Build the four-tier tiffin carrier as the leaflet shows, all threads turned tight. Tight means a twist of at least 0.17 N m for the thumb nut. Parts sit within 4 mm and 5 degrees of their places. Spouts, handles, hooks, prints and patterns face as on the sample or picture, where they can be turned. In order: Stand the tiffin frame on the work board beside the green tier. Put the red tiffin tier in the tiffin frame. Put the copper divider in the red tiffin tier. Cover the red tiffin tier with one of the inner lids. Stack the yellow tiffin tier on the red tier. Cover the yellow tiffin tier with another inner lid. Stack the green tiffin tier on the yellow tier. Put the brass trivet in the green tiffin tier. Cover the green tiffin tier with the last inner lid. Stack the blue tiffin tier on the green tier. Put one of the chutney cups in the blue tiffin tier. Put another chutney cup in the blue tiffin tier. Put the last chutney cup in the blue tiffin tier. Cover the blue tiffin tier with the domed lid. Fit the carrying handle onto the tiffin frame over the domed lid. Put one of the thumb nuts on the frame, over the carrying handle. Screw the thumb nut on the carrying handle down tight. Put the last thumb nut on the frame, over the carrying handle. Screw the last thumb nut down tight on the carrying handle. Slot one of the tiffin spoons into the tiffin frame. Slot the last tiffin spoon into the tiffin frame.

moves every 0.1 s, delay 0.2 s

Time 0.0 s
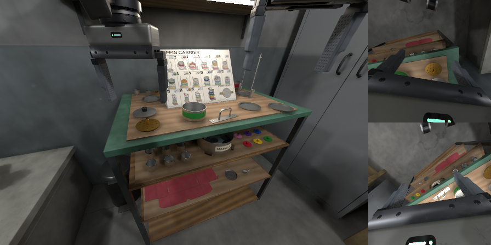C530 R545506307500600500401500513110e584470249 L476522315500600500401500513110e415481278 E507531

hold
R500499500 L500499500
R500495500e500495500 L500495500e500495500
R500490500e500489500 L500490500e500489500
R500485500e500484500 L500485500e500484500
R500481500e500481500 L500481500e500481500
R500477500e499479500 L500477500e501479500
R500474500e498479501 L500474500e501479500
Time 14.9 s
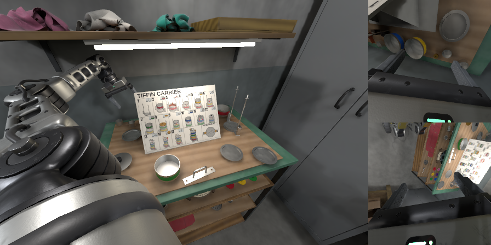C535 R577521210474585546434450556110e591526133 L427575398533593514407534491110e411533320 E549535

L496510449
L509505448e481511451
L516503449e486511453
L519502449e491511457
L521502450
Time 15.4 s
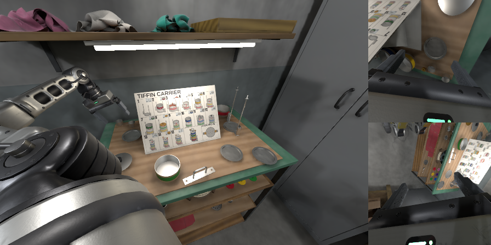C535 R577522210474585546434450556110e591526133 L423581371533593515407534491110e396541295 E549535

L526503455500498500500
L532503463501494501500e499504469
L540503481502490502500e500502490
L547503500503486503500e500497515
L549503513503484504500e501492536
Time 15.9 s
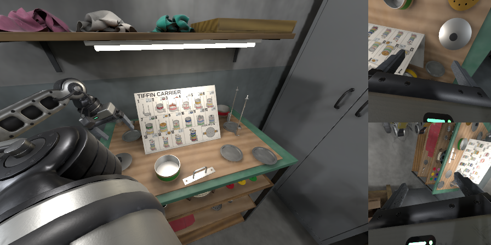C535 R577522210475585546434450556110e591526133 L437582347530594519407533485110e393545272 E549535

L548503519503483504460e504490549
L548503521503482504460e511489560
L548503520503482504460e521487567
L547503518503482505475e530486569
L547503515502481505500
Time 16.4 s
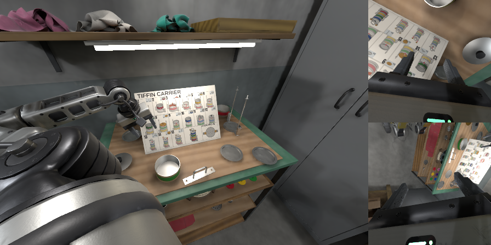C535 R577522210475585546434450556110e591526133 L464584355514594531413527458055e396541293 E549535

L548502512502481505500
L549502509502482505500
L549503506502482505500
L549502504501482505500
L549502501500482505500e571490532
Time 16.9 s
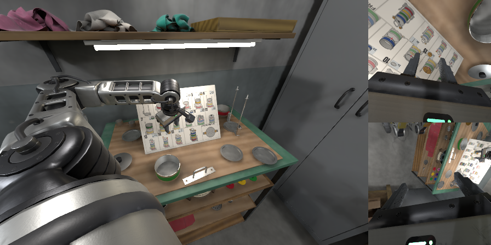C535 R577521210475585546434450556110e591526133 L491585362492593536430521431045e420532329 E549535

L550502499500483505500e570489523
L550502498500483506500e572494515
L549502497500483506500
L545503496500484504500
L539502497499486503500
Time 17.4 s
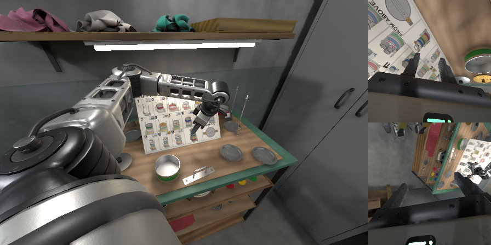C535 R577522210475585546434450556110e591526133 L518587362469590530456514411045e459528345 E549535

L528501498499490503500
L517501498500495502500e523497495
L507501499500498500500
hold
L500500501
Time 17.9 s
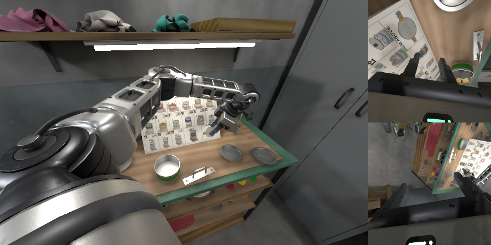C535 R577522210475585546434450556110e590526133 L534588360459589522473511404045e485528343 E549535

hold
B500500499
B500500491
B500500477
L501500499 B500500461
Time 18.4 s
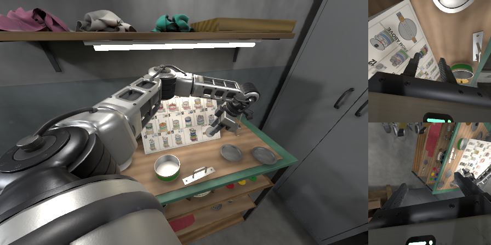C535 R577521210475585546434450556110e591526133 L534588360459589522474511404045e485528343 E549535

L502499499 B500500448
R500500499 B500500438
R500500499 B500500433
B500500433
B500500437
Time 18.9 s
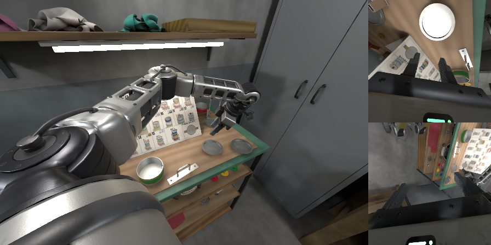C535 R577521209475585546434450556110e593526136 L534588360459589522473511404045e482528343 E549535

B500500446
B500500458
B500500472
B500500488
R500500501 L498501501 B507500498
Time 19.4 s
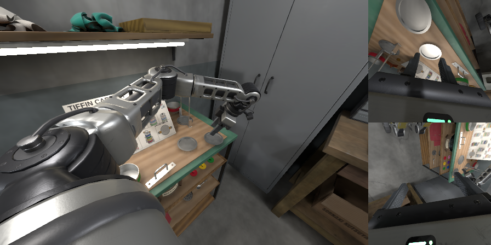C535 R577522209475585546434450556110e591526134 L534588360459589522473511404045e484528343 E549535

B521500501
B537500501
B548500501
L502501501 B554500500
B554500500
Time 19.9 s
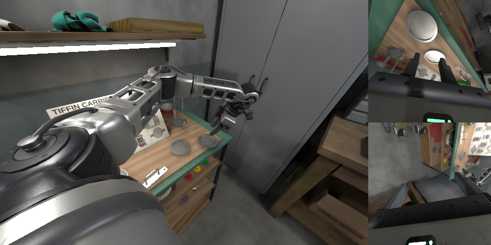C535 R577521209475585547434450556110e588526131 L534588360460589522473511404045e483528342 E549535

B549500500
B538500500
B524500500
hold
hold
